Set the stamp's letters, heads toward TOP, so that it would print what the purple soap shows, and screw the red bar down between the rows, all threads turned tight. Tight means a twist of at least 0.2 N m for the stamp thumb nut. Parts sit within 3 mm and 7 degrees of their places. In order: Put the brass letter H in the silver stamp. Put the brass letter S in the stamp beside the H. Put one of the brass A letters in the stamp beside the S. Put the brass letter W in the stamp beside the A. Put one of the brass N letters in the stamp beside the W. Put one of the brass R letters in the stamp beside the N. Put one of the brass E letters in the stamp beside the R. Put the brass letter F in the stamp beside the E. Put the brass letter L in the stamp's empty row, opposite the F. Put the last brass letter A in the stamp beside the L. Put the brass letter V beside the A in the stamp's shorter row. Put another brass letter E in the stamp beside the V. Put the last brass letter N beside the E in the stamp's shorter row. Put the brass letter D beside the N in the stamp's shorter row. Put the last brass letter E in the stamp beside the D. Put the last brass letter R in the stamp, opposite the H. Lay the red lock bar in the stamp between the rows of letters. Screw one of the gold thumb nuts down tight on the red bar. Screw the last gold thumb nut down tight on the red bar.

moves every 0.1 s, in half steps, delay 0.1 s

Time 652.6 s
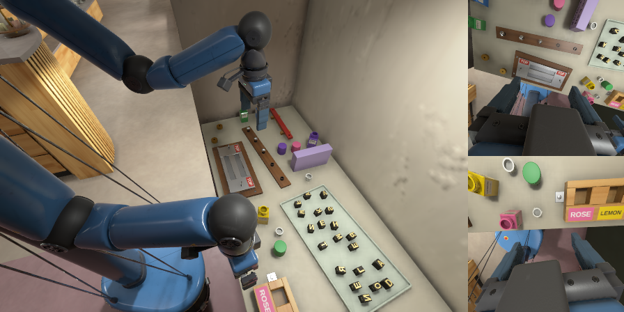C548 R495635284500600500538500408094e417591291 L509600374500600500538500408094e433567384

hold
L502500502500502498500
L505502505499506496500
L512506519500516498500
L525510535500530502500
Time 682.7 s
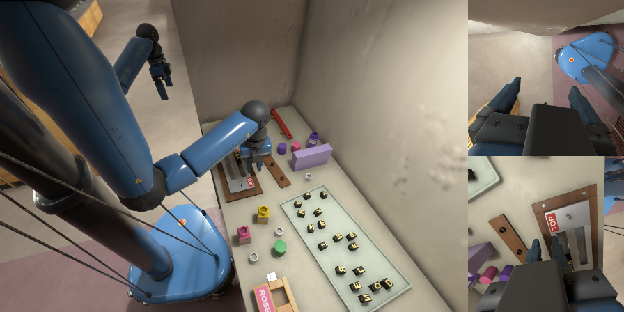C548 R511644357500600501401500487023e447591310 L419625457501600501501501400094e383590389

R586500400498516498500
R586500400498518498500
R584500403498518498500
R574500416498516498500
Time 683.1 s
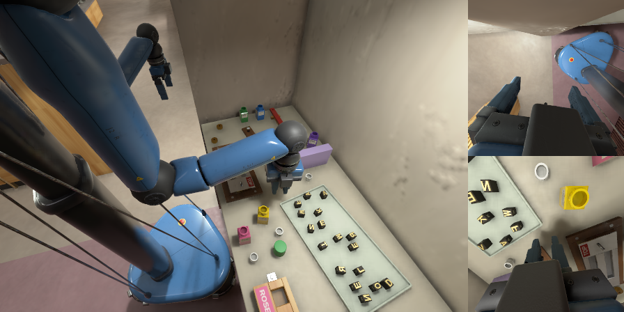C548 R530644335499600501400499500023e453591314 L419625457501600501501501400094e383590389

R556502434498512498500
R535508457498510500500
R516514482
R505512495
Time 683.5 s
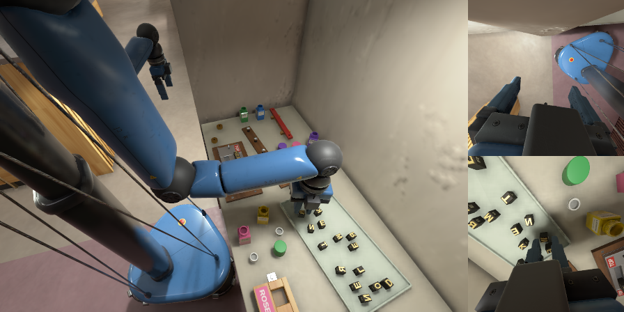C548 R542645321499600500401499510023e463591314 L419625457501600501501501400094e383590389

R502506500500500498500
R500500500
hold
hold
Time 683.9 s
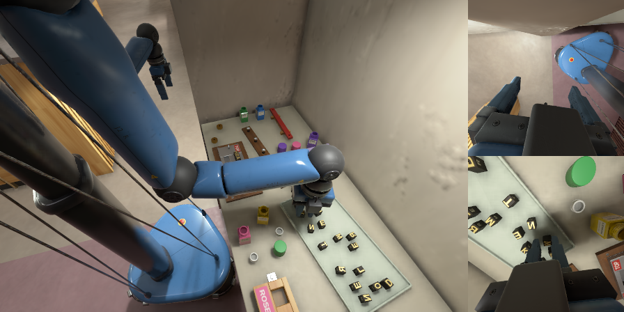C548 R543647320500600500401500511023e463591314 L419625457501600501501501400094e383590389

R498506500
R498512500
R498518498
R500520498
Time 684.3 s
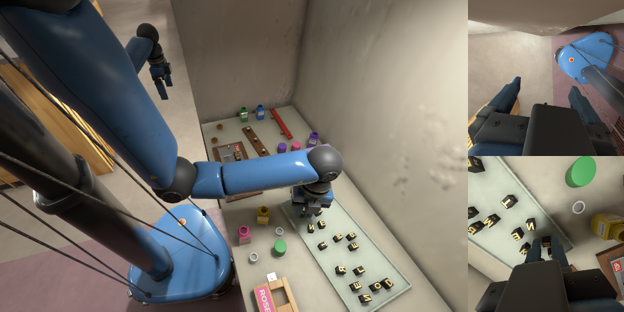C548 R543648320500600500401500511023e463591314 L419625457501600501501501400094e383590389

R500518500
R500514500500500500477
R500508500
hold
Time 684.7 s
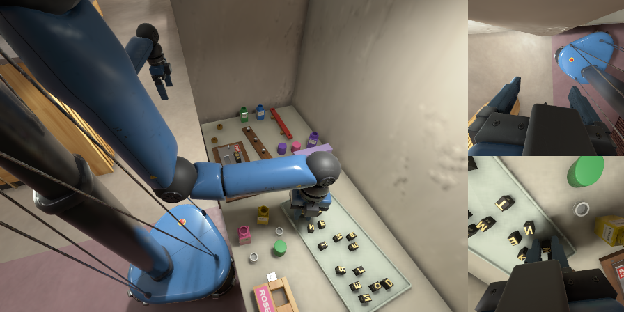C548 R542652320500600500401500511023e463591314 L419625457501600501501501400094e383590389

hold
R500498500
R500492500
R500480500
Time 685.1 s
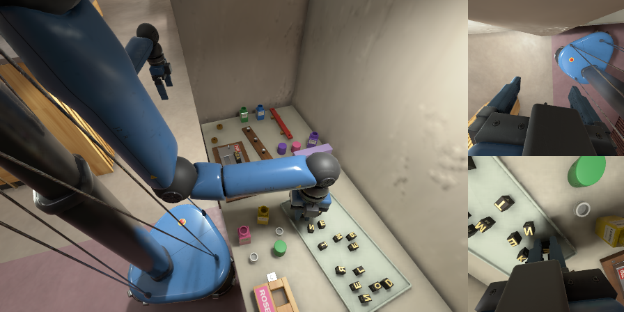C548 R542653320500600500401500511017e463591314 L419625457501600501501501400094e383590389

R500462500
R500448502
R495454505500498500500
R488472514500494500500
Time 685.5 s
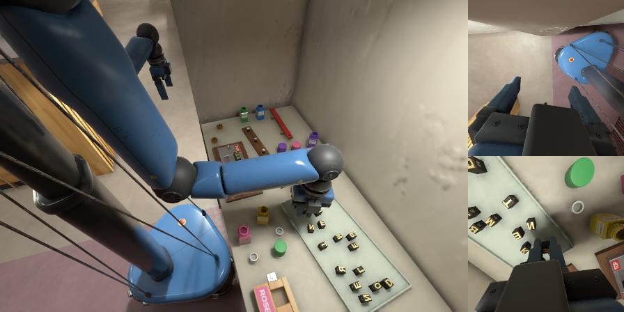C548 R542645320500600500401500511017e463591314 L419625457501600501501501400094e383590389

R468488534500490500500
R449496557500486500500
R429500578500484500500
R417500591500484500500
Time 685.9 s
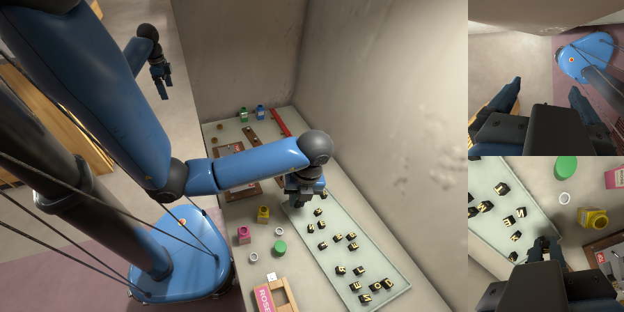C548 R536641327500600500400500504017e457591314 L419625457501600501501501400094e383590389

R412500598502484502500
R412500598502482502500
R412500598502482502500
R413500596502484502500
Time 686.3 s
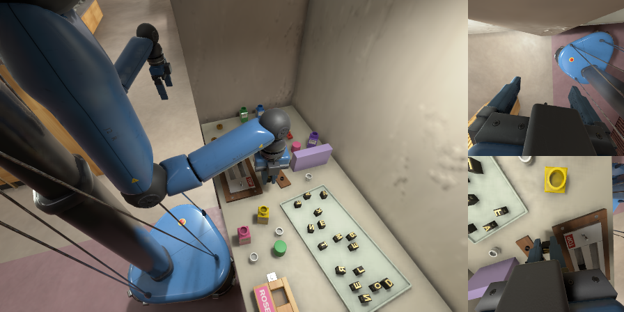C548 R517641348500600499400500491017e447591311 L419625457501600501501501400094e383590389

R422500586502484502500
R435502573502484500500
R458514550500488500500
R477528527500492502500
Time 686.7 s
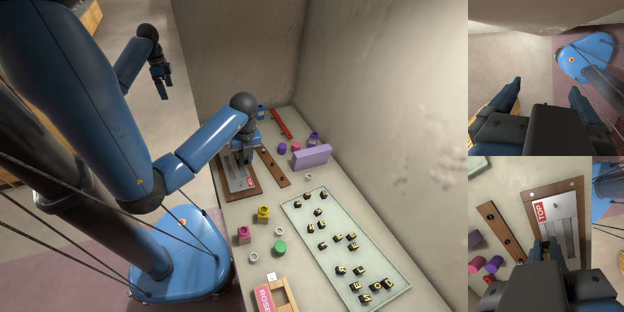C548 R500642367501600500402501478017e446591308 L419625457501600501501501400094e383590389

R491530509
R498522502
R502512500
hold
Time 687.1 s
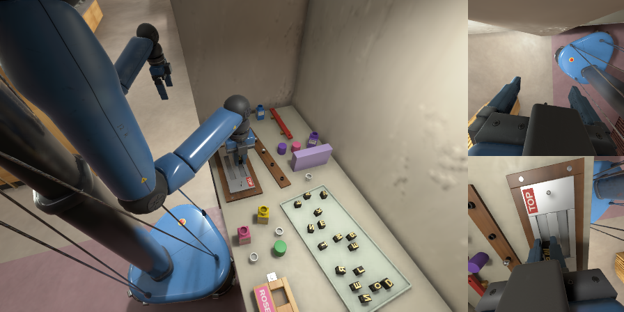C548 R497647370500600500403500475017e447591308 L419625457501600501501501400094e383590389

hold
hold
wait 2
R499500504
R497504506
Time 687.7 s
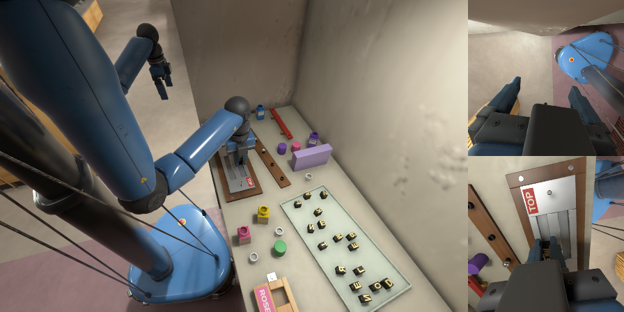C548 R497648370500600500403500475017e447591308 L419625457501600501501501400094e383590389

R499506504
R500508502
R500510502
R500510502
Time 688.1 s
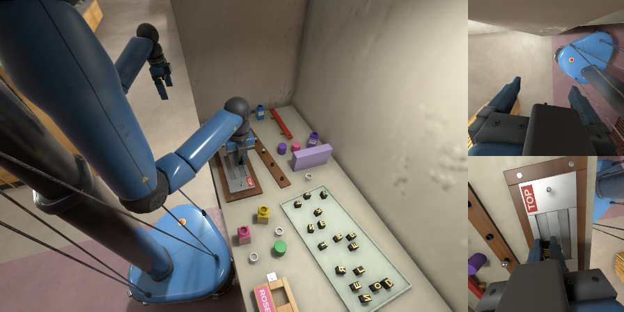C548 R497649371500600500403500475017e448591309 L419625457501600501501501400094e383590389

R498506502
R498504500
R500502500
hold
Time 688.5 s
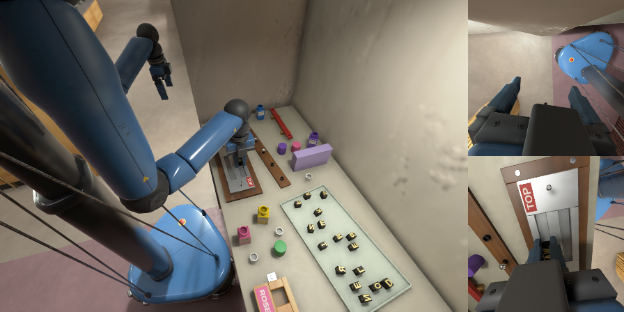C548 R497651372500600500403500475017e448591309 L419625457501600501501501400094e383590389

hold
hold
R500500500500500500510
R500500500500500500506
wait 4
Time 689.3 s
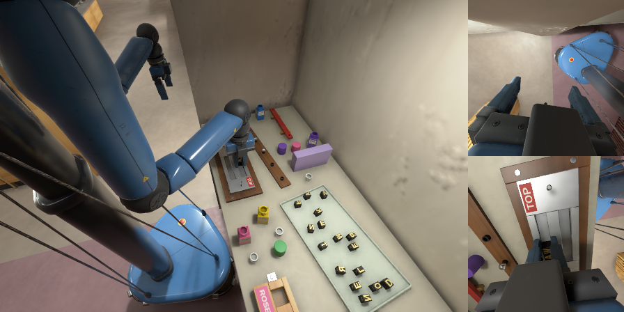C548 R497651372500600500403500475023e448591309 L419625457501600501501501400094e383590389

R500496500
R500488500
R500476498
R503464494
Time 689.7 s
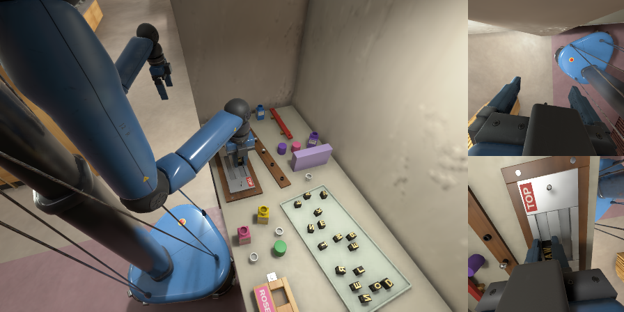C548 R497650372500600500403500475023e448591309 L419625457501600501501501400094e383590389

R514466480500502500500
R529480458
R544494434500502500500
R559500412500504500500
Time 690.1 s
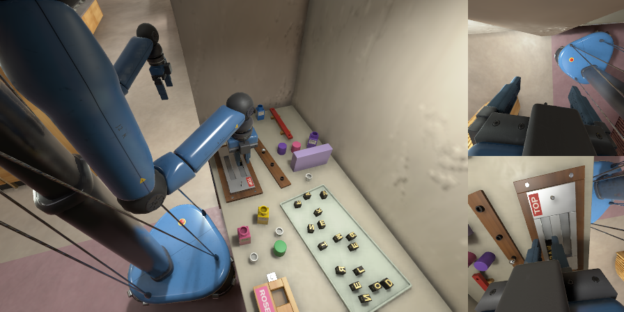C548 R500644367500600500403500476023e447591308 L419625457501600501501501400094e383590389

R570500398500504500500
R573500392500504498500
R573500392498504498500
R573500392498504498500
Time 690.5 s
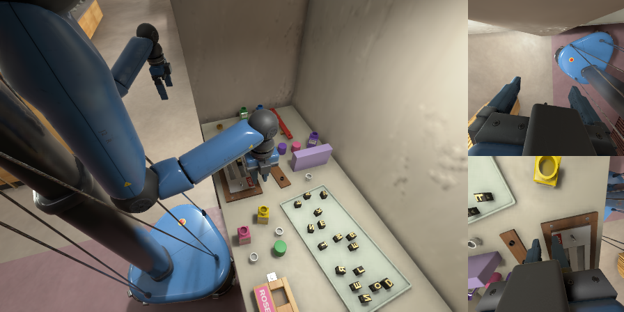C548 R514644346500600501402500479023e443591309 L419625457501600501501501400094e383590389

R575500392498504498500
R575500392
R575500392498504500500
R575500392
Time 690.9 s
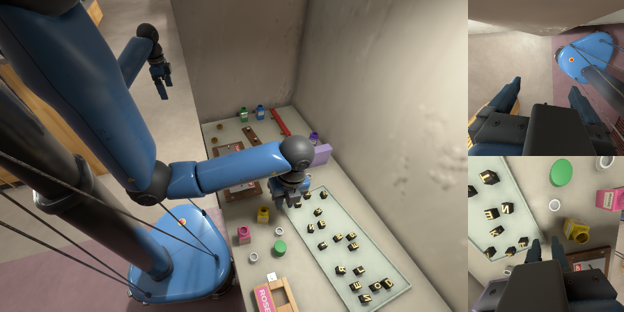C548 R530644322500600501402500481023e451591314 L419625457501600501501501400094e383590389

R575500392498504498500
R575500392498504498500
R575498392498504500500
R575498392498504500500
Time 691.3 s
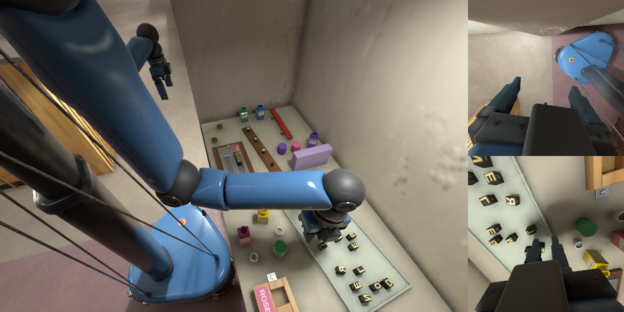C548 R546644298500600501401500484023e468590311 L419625457501600501501501400094e383590389

R573498394
R570498398498502498500
R560500414500504498500
R545504438
